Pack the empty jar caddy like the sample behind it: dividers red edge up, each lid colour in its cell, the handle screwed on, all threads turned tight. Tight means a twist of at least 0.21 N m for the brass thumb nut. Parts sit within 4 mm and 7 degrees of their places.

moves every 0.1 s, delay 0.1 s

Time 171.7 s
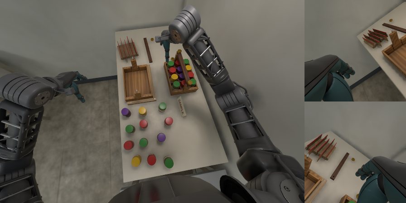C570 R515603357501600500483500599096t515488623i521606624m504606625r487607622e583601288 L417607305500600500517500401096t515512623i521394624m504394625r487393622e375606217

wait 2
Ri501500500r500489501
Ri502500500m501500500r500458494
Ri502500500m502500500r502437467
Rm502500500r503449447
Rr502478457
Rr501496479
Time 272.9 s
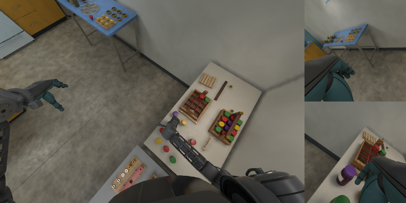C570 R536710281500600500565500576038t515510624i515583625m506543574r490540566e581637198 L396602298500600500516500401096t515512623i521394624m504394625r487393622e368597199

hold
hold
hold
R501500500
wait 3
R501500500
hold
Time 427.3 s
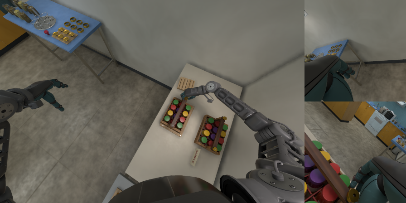C569 R572691332500600500400500497030t515524625i524569625m506569625r490540566e625611262 L400606300500600500518500402096t515512623i521394624m504394625r487393622e374600201

R500500499501447499500
R500500500500447499500
R500500500500447499500e467494537
R500500500501447499500
R501500500501447499500
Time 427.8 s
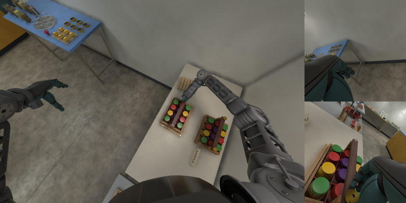C569 R572690332499600500445499416030t515524625i524569625m506569625r490540566e608610279 L400606300500600500518500402096t515512623i521394624m504394625r487393622e374600201

R501501500501447498500
R500501500501447498500
R501500500501455499500
R500500500500475499500
hold
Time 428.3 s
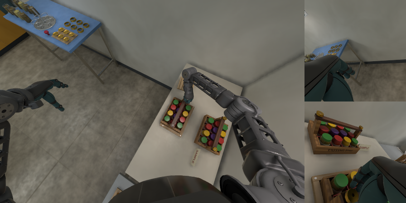C569 R572690332499600500530500405030t515524625i524569625m506569625r490540566e601608285 L400606300500600500518500402096t515512623i521394624m504394625r487393622e374600201

hold
hold
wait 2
R500500501
hold
hold
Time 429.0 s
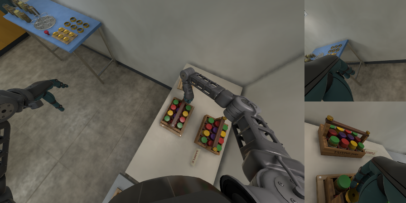C569 R572690332500600500532500405030t515524625i524569625m506569625r490540566e601608285 L400606300500600500518500402096t515512623i521394624m504394625r487393622e374600201

hold
Rt500506500i500495500m500495500
R501500500
Rt500506500i500495500m500495500
Rt500500499i500494500m500495500
Rt500504498i500498499m500498499
Rt501512497i499496499m500496498r500500498
Rt502521494i499494497m500493496r500500497
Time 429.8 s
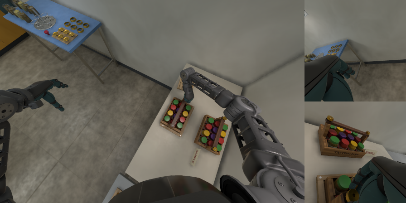C569 R573690332500600500532500405022t515526624i524563626m506564626r490540566e601608285 L400606300500600500518500402096t515512623i521394624m504394625r487393622e374600201

R500499500t502523493i498491497m500492496
Rm500491496r500500497
Rt502521494r500500497
R500499499500501500500
R500499499500506500500r500500497e502497501
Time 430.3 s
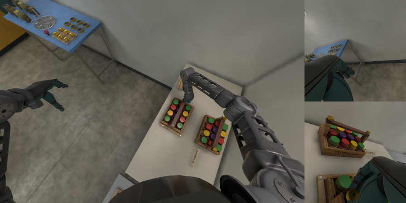C569 R573690333500600500532500405019t515529624i523563625m507564625r490540561e601608285 L400606300500600500518500402096t515512623i521394624m504394625r487393622e374600201

R500499499500513500500
R500499500499523500500r500501497
R500500500499534501500
R500500499500545501500
R500500499500553500500i499491497r500501498
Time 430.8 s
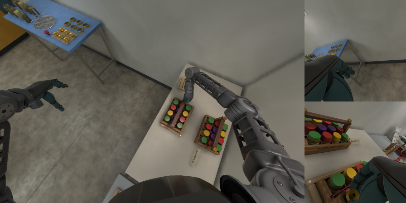C569 R573690333500600500481500402019t515529624i523563625m507564625r490541558e604609283 L400606300500600500518500402096t515512623i521394624m504394625r487393622e374600201

R499500500499556500500
R499500500499557501500e533502471
R499500500500557501500r500501499
R500500500500556501500
R499500500500556501500
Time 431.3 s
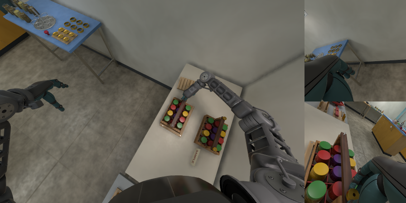C569 R572691332501600500410501457019t515529624i524563625m507564625r490542556e617611271 L400607300500600500518500402096t515512623i521394624m504394625r487393622e374601201

R499499501499554501500
R500499501499548501500e527486473
R500500501500543500500
R500500501500540500500
R500500501500536501500e509496483
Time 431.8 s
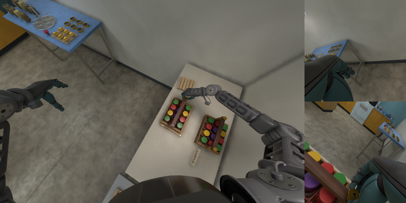C569 R572690332501600499413501550019t515530624i524563625m507564625r490543555e634604253 L400606300500600500518500402096t515512623i521394624m504394625r487393622e374600202

R499500501500534501500e502510478
R499500501500534501500e494523472
R500500501500536500500
R500500501500539500500e479537468
R500500502500542500500t504520493
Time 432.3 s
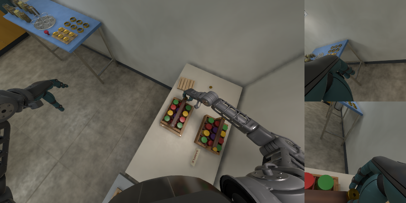C569 R572691332500600499454501589019t514530624i524563625m507564625r490543555e633611243 L400606300500600500518500402096t515512623i521394624m504394625r487393622e374600201

R501500502500549500500
R501500501500555499500
R501500501500558499500
R501499501499558499500e432536503
R501499501499558499500
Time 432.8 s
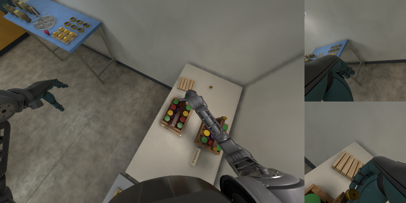C569 R571690332499600500544500590019t516529624i524563625m507564625r490543555e608636229 L400606300500600500518500402096t515512623i521394624m504394625r487393622e374600202

R501499501499551499500
R500499501499529499500
R501499501499510499500
hold
hold
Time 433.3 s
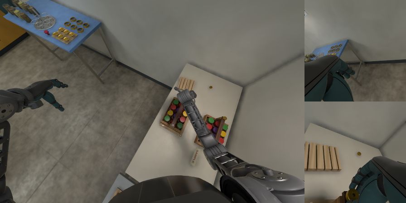C569 R571690333500600500586500551019t516529624i524563625m507563625r490543555e585643235 L400606300500600500518500402096t515512623i521394624m504394625r487393622e374600202

R501499500500497500500t501514496i499495498m499495498
R501500500500492500500t500503500i500499500m500499500
R501500501499484500500t500498500i500501500m500501500
R501500501499474499500t500497500i500504500m501504500e531492492
R501501500500462500500t499498499m500505500
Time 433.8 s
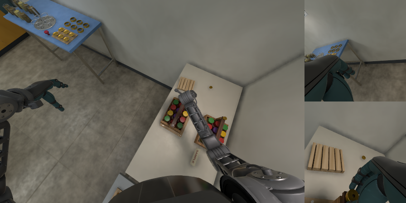C569 R571690333500600500577500564023t517526625i524564625m506564625r490543555e588643233 L400606300500600500518500402096t515512623i521394624m504394625r487393622e374600201

R501501499500452500500m500503500
R499501499500447500500e563470496
R497500500500445500500
R498500500500446500500r500500501
R499501499499448501500
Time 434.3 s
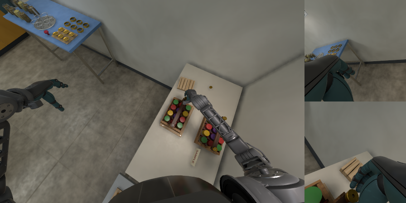C569 R571690333501600501498499600028t516524624i524567625m507568625r490543555e617630231 L400606300500600500518500402096t515512623i521394624m504394625r487393622e374600202

R500501499499454501500i500501500r500499502
R501500500500461501500m500501500r500499505
R500501499500464501500r500498506e516465532
R501501500500465500500i500501500r500498506e510469531
R503500501500466500500r500499505e502480527
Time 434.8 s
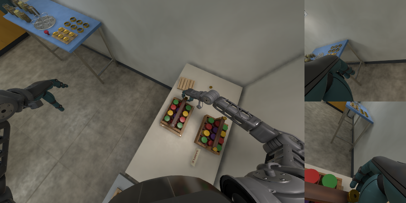C569 R571691332500600500430500571029t516524624i524568625m507569625r490541561e634608246 L400606300500600500518500402096t515512623i521394624m504394625r487393622e374600202

R502500501500466500500
R499500500500462501500r500500502
R498500499500457501500
R499499500500452500500
R500499500500449500500
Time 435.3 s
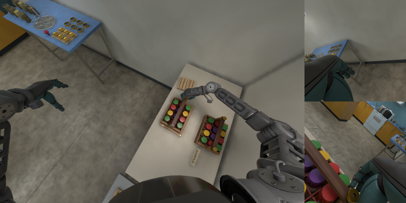C569 R572691332500600500400500509030t516524624i524569625m507569625r490540566e630607257 L400606300500600500518500402096t515512623i521394624m504394625r487393622e374600201

R500500500500447500500
R500500500501447499500
R500500500501447499500
R501501500501447499500e469495533
R501501500501447498500
